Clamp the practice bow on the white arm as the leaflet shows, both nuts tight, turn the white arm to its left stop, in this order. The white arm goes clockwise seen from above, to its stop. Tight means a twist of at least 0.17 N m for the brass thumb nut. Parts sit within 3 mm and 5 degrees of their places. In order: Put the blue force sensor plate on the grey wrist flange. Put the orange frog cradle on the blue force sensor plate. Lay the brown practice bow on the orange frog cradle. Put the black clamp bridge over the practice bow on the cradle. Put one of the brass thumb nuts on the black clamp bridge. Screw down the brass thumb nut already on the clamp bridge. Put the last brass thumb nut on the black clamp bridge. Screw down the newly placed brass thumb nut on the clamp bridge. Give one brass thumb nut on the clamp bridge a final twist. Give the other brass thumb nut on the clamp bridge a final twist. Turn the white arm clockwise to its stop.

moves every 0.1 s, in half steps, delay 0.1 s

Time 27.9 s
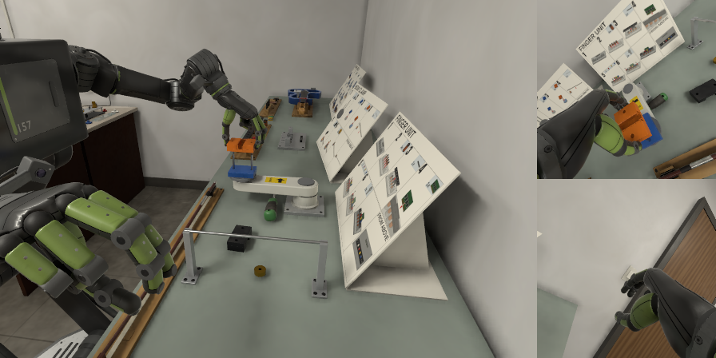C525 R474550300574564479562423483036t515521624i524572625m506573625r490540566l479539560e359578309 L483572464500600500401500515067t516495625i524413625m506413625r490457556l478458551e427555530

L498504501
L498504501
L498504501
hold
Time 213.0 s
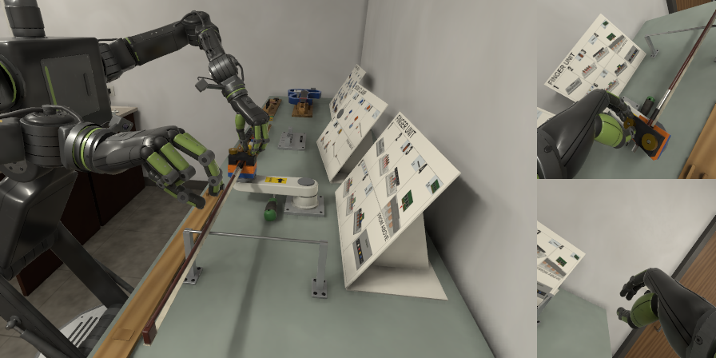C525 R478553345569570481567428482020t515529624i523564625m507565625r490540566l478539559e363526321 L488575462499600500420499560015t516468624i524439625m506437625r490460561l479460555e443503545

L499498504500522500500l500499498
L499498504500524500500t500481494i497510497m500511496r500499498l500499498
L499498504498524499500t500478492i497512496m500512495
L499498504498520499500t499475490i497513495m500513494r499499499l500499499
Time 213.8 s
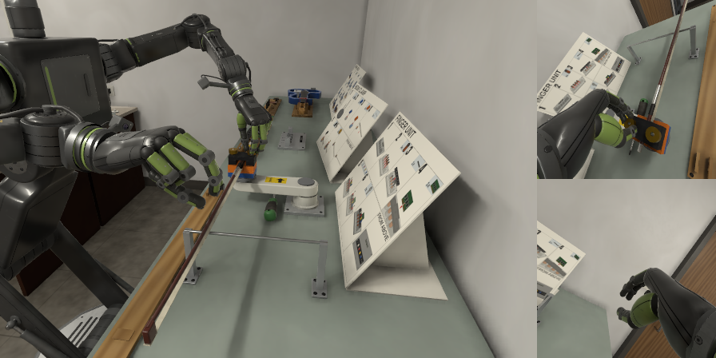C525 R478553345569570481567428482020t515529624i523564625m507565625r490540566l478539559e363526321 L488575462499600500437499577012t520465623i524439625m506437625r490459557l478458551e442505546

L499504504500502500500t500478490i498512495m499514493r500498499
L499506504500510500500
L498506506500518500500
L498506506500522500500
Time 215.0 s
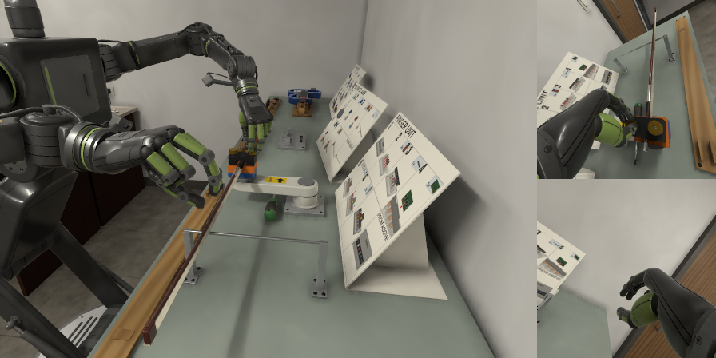C525 R478553345569570481567428482020t515529624i523564625m507565625r490540566l478539559e363526321 L489574462499600499460500592007t521463622i523443624m505439624r490457556l478458551e443512548

L498506506502518501500
L498506506500518500500
L498506506500512500500
hold
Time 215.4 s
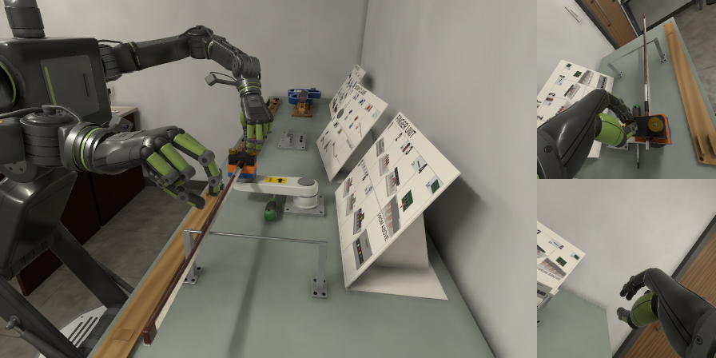C525 R478553345569570481567428482020t515529624i523564625m507565625r490540566l478539559e363526321 L489574462499600500472500596007t523463622i523443624m505440624r490457556l478458551e444515548

hold
L499506504502508501500
L499506504502518501500
L498506506500520500500e506512493
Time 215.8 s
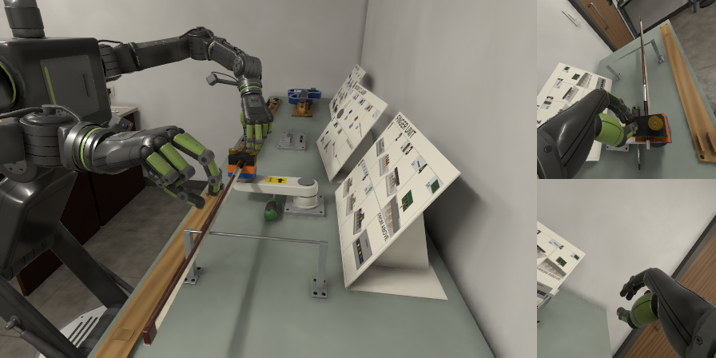C525 R478553345569570481567428482020t515529624i523564625m507565625r490540566l478539559e363526321 L489574462499600500476500597007t523463622i522444624m505440624r490457556l478458551e445516547

L498506506500520500500
L498506506502520501500
L498508506502520501500
hold
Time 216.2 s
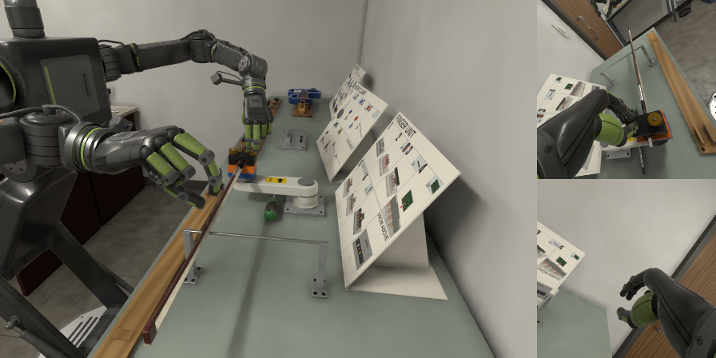C525 R478553345569570481567428482020t515529624i523564625m507565625r490540566l478539559e363526321 L489574462499600500491500600006t524463622i522444623m505441624r490457556l478458551e446518546

hold
L498508506500502500500
hold
hold
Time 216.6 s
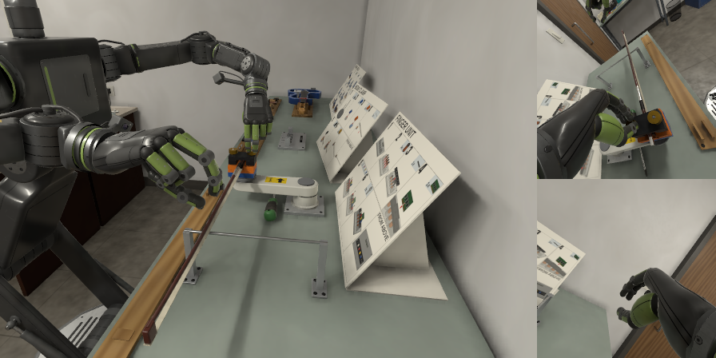C525 R478553345569570481567428482020t515529624i523564625m507565625r490540566l478539559e363526321 L489574462499600499494501600006t525463622i522444623m505441624r490457556l478458551e446519546

L498508506502512501500
L498508506502522501500
L498508506502526499500
L498508506502526499500
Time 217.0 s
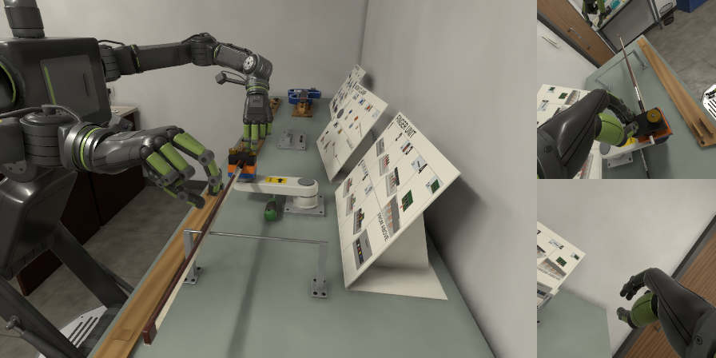C525 R478553345569570481567428482020t515529624i523564625m507565625r490540566l478539559e363526321 L489574462499600499504501600005t526463622i522444623m505441624r490457556l478458551e447521544

L498508506502516501500
L498508506502506501500
hold
hold
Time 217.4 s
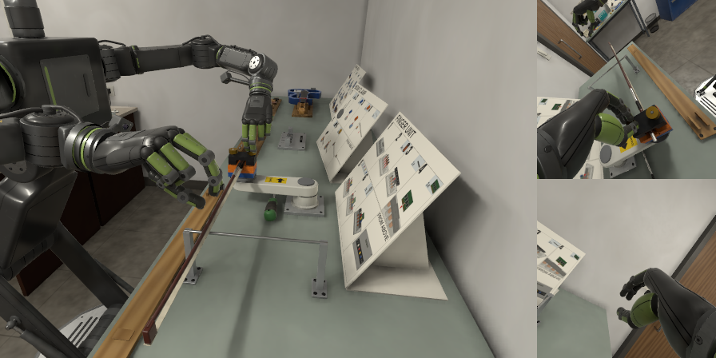C525 R478553345569570481567428482020t515529624i523564625m507565625r490540566l478539559e363526321 L489574462499600499514501599005t526463622i522444623m505442623r490457556l478458551e448522543

L498508506502510501500
L498508506502518501500e509502482
L498508506502522501500
L498508506502522499500
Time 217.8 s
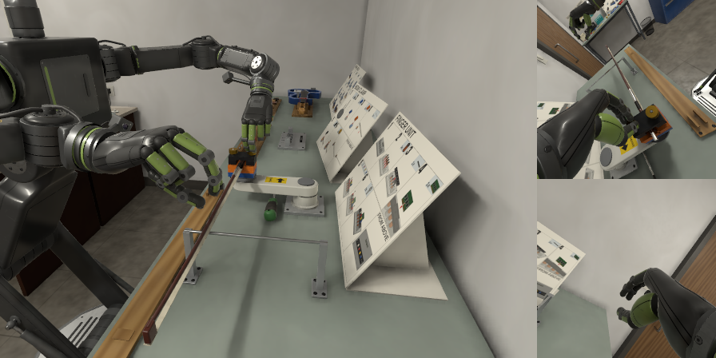C525 R478553345569570481567428482020t515529624i523564625m507565625r490540566l478539559e363526321 L489574462499600499522501598004t527462622i522444623m505442623r490457556l478458551e449522540

L498508508502514499500t492478491
hold
L498508508502502501500
hold
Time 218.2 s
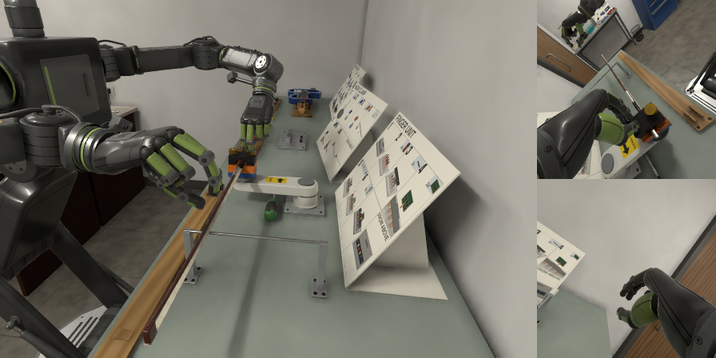C525 R478553345569570481567428482020t515529624i523564625m507565625r490540566l478539559e363526321 L489574462500600499529501596004t528462622i522444623m505442623r490457556l478458551e449522539

L498508508502502501500
L499514510502510499500
L499518510502518499500
L499518510504522499500
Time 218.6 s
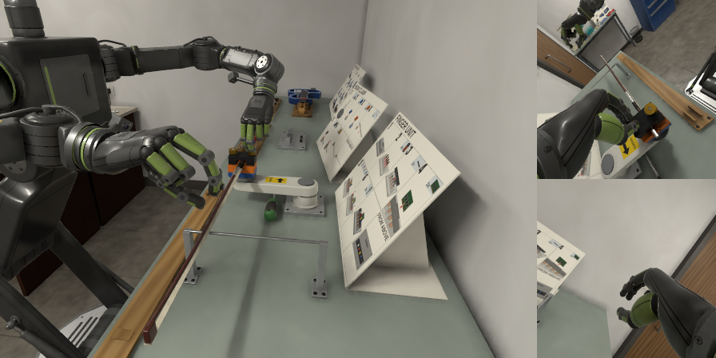C525 R478553345569570481567428482020t515529624i523564625m507565625r490540566l478539559e363526321 L489574462500600499534501594003t528461622i522444623m505443623r490457556l478458551e450523538

L499518510504522499500
L499518510504524499500
L499518510502522501500
L499518510502514501500
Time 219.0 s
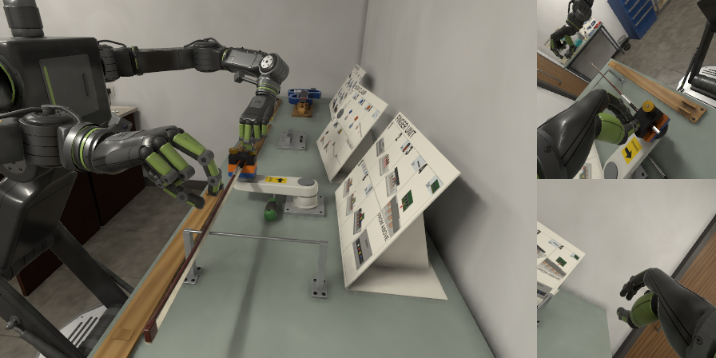C525 R478553345569570481567428482020t515529624i523564625m507565625r490540566l478539559e363526321 L489574462500600500549500587002t530461622i522444623m505444623r490457556l478458551e452524533

hold
hold
L497518510504510499500
L498518508504518499500
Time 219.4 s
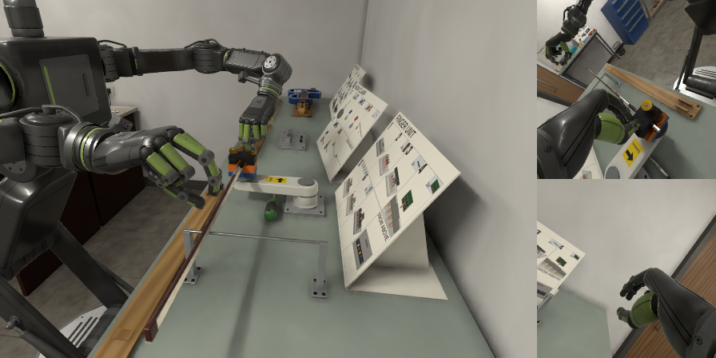C525 R478553345569570481567428482020t515529624i523564625m507565625r490540566l478539559e363526321 L489574462500600499553501585002t531461622i522444623m505444623r490457556l478458551e452525532

L498518508502522499500
L500518508502522499500
hold
hold
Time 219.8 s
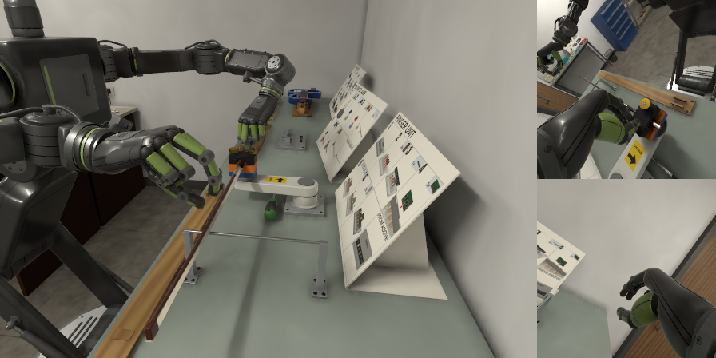C525 R478553345569570481567428482020t515529624i523564625m507565625r490540566l478539559e363526321 L489574462500600500564500576000t532460622i522445623m505446622r490457556l478458551e453525528

L500518508502502501500
hold
hold
L500518508502512499500e501498488
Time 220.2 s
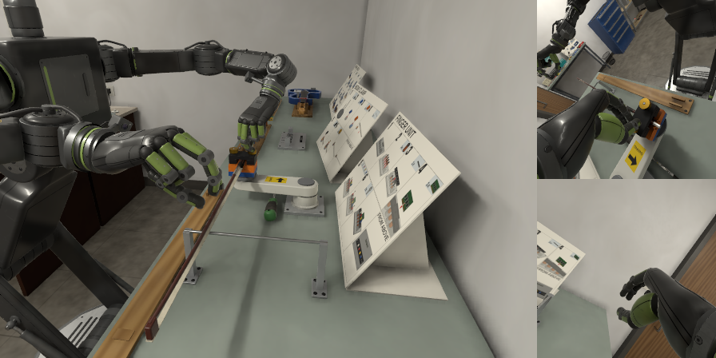C525 R478553345569570481567428482020t515529624i523564625m507565625r490540566l478539559e363526321 L489574462499600499565501576000t532460622i522445623m505446622r490457556l478458551e453525528

L500518508502522499500
L500518508504526499500
L500518508502524499500
L500516508502516499500
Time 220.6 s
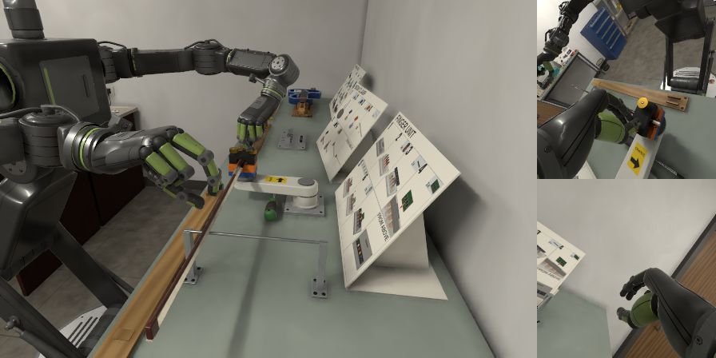C525 R478553345569570481567428482020t515529624i523564625m507565625r490540566l478539559e363526321 L489574462499600500576501566000t533460621i521445622m505448621r490457556l478458551e454525522

hold
Lm500500501
hold
Lt493486493i500507498m500499501
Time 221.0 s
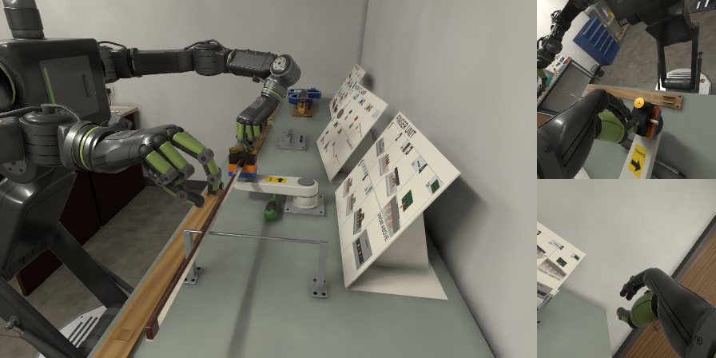C525 R478553345569570481567428482020t515529624i523564625m507565625r490540566l478539559e363526321 L488574463499600500579501562000t530457621i522445622m505451619r490457556l478458551e454525522

L505508504t492491496i500504499m500496501r500501502l500501501
L505500504t490504501i501495502m501489504r500501504l501502506
L505488504t489518504i502486503m501481505r500503507l500501506
L503476503t488522504i502485503r500502507l501501507
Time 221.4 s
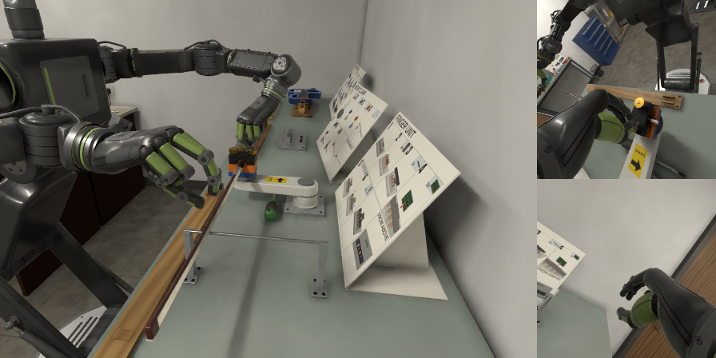C525 R478553345569570481567428482020t515529624i523564625m507565625r490540566l478539559e363527321 L489574463499600501579500562000t527458621i522442623m506443622r490458559l479460554e454524521

L498476501t490517502i501489501m500490502r500501505
L495484503t494506500i500496500r500500502
L495492503t497500500i499500500m500499500r500500502
Li500501500r500500501
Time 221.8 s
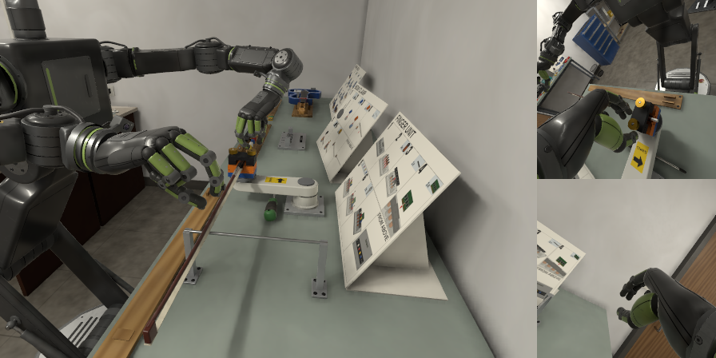C525 R478553345569570481567428482020t515529624i523564625m507565625r490540566l478539559e363527321 L490570463500600501579500562033t515477624i524429625m506430625r490460565l479461559e454523522

hold
hold
hold
L496508499
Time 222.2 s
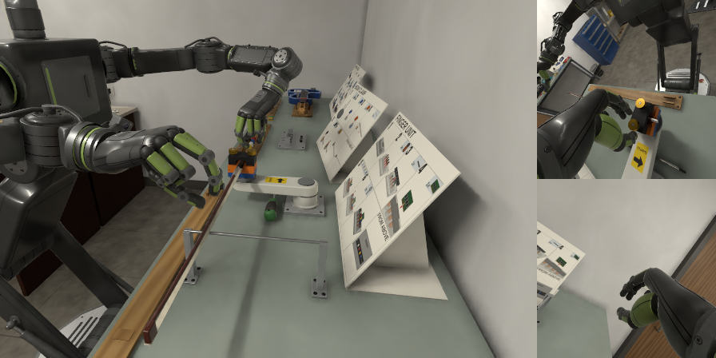C525 R478553345569570481567428482020t515529624i523564625m507565625r490540566l478539559e363527321 L490570463500600501579500562031t515476624i524430625m506430625r490460566l479461560e454523522

L493518496
L495524496
L498522501
L497514503
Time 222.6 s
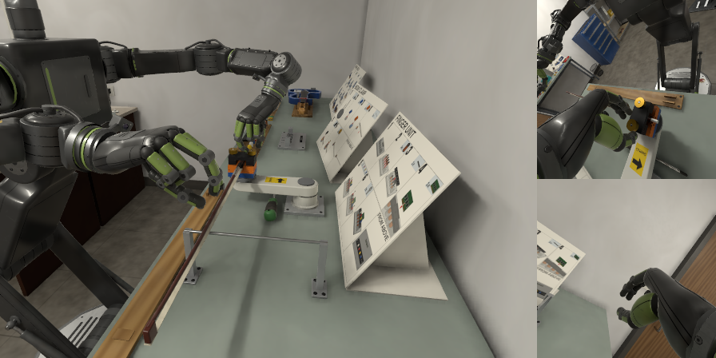C525 R478553345569570481567428482020t515529624i523564625m507565625r490540566l478539559e363527321 L489574462500600501578500562031t515476624i524430625m506430625r490460566l479461560e455525521

L497504503
hold
Lt500495500i500505500m500505500
hold
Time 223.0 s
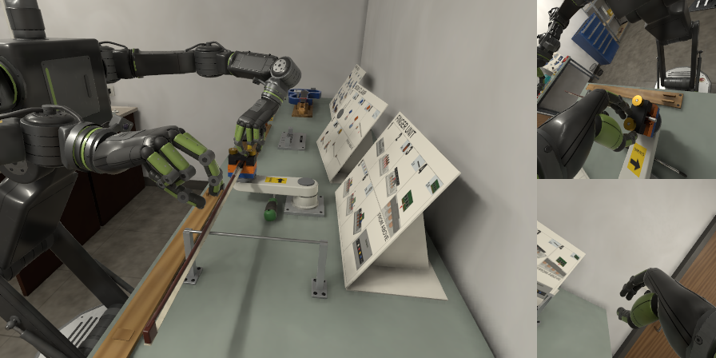C525 R478553345569570481567428482020t515529624i523564625m507565625r490540566l478539559e363527321 L489575462500600501578500562029t515475624i524431625m506431625r490460566l479461560e455526522

Li500505500m500505500
Li500505500m500504500
L498498501t501496499i500501500m500501500
Lt501490498i499502499m500502499r500500497l500500498
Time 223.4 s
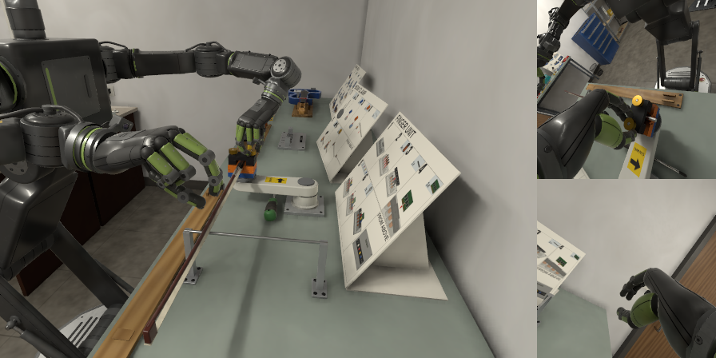C525 R478553345569570481567428482020t515529624i523564625m507565625r490540566l478539559e363527321 L489575462500600501578500562020t515472624i524437625m506436625r490460566l479461560e455526522

Lt502484495i499505498m500505497
Lr500500497l501500497
Lt501484495i499507498m500507498r500500497
Lr500500497l501500498
L495496503r500500497l500500498
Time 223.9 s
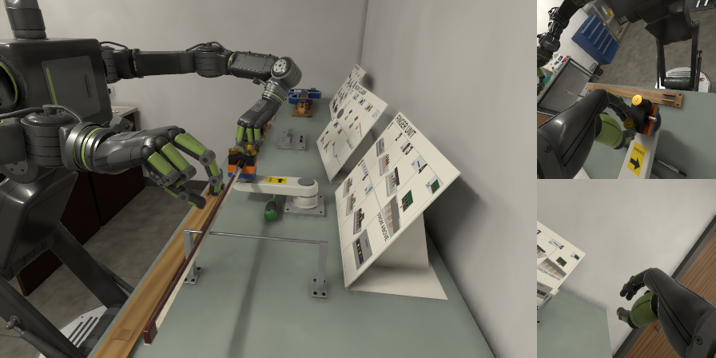C525 R478553345569570481567428482020t515529624i523564625m507565625r490540566l478539559e363527321 L489576462500600501578499562017t515470624i523438625m507438625r490460561l479460556e455526522

Lr500500497l500500498
Ll500500498
Lr500499498l500499498
hold
L498498501500498500500t501488497i499505499m499505498l500500499
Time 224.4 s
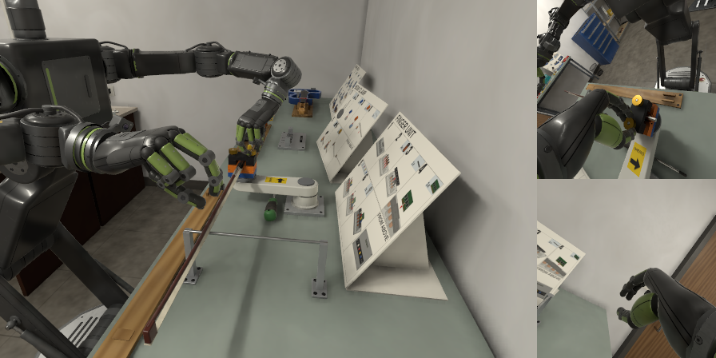C525 R478553345569570481567428482020t515529624i523564625m507565625r490540566l478539559e363527321 L489575462500600501578500562017t515470624i523438625m507438625r490459558l479460553e455526522

L498496501500490500500t500496499i500502499m500502499r500501500l500501500e499492504
L497496503500482500500t500501500i500499500m500499500r500501501l500501501
L497496503498480499500t500503500i500496500m500497500
L498494501498482499500m500497500
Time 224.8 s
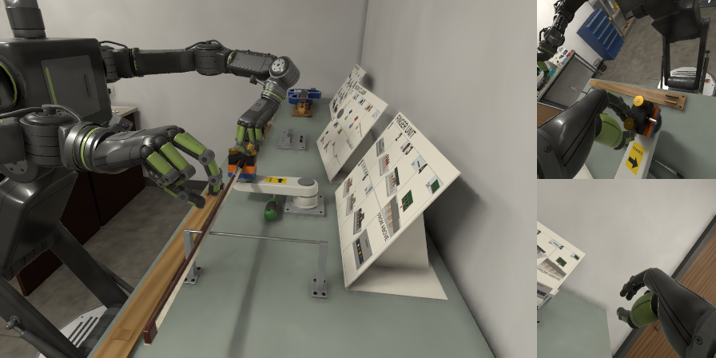C525 R478553345569570481567428482020t515529624i523564625m507565625r490540566l478539559e363526321 L489575462500600501571500570021t515472624i523436625m506436625r491460559l478461553e454525525

L498488501500486500500
L499484504501492498500t500501500
L499488504501496498500m500498500r500500502l501500502
L499496502500498500500i500499500
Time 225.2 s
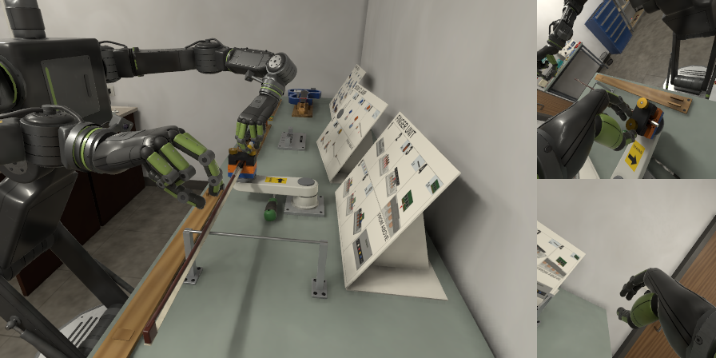C525 R478553345569570481567428482020t515529624i523564625m507565625r490540566l478539559e363526321 L489573462500600501566499575025t515474624i523434625m506433625r491460559l479461554e453523527

Li500498500r500499504l500500502
Lr500499504l500500502
L497498503500496500500
L497500503498472499500l500500502
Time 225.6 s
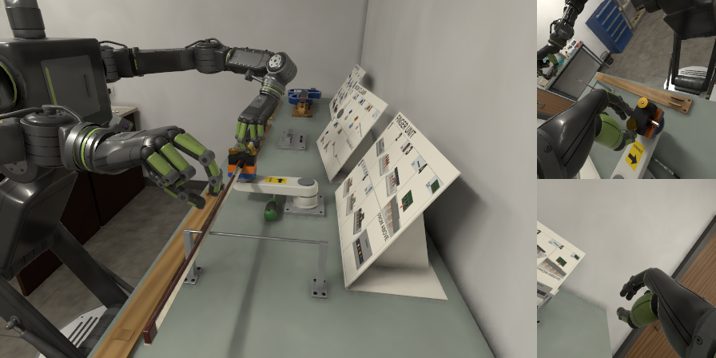C525 R478553345569570481568428482020t515529624i523564625m507565625r490540566l478539559e363526321 L489573462500600501565499576027t515474624i523432625m506432625r491459564l479461557e453524528

L498502506496446499500r499500502l500500502
L498502508498434499500e477490564
L496500505498438499500l500500502e479480552
L498498501498462499500
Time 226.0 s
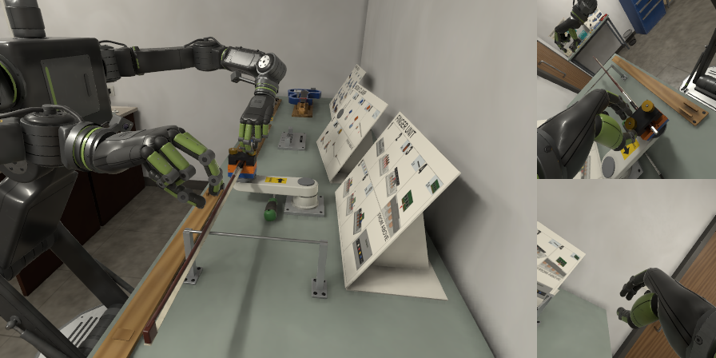C525 R478553345569570481567428482020t515529624i523564625m507565625r490540566l478539559e363526321 L489574463500600500527500596027t515474624i523432625m506432625r490459566l478461559e449521540

hold
hold
hold
hold
